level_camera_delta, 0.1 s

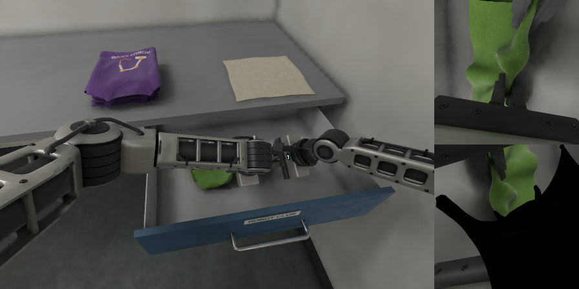R 152 515 375, -48 80 35, -17 -48 86, 8. L 58 516 359, -10 87 48, 17 49 -86, 8. Base. Head 0 49. Camera 1203, 0 75 66, 100 0 0

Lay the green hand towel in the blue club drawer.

R503504496497499500497 L503505496497501499493 B500500500 E499499
